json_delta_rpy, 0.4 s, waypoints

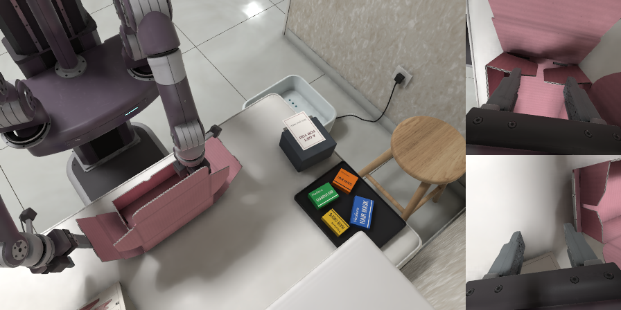R 425 -236 783, -1 37 -93, -2 93 37, 59. L 420 102 775, 0 0 -100, 100 2 0, 64. Base. Camera 843 -113 1754, -37 30 -88, 60 80 2

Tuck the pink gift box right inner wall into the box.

{"right": {"position": {"x": 0.0, "y": 68.7, "z": 17.6}, "rotation": {"roll": 4.4, "pitch": 0.5, "yaw": 0.0}}, "left": {"position": {"x": -2.3, "y": 0.7, "z": -9.8}, "rotation": {"roll": 0.0, "pitch": 0.9, "yaw": 0.0}, "grip": 0.69}}
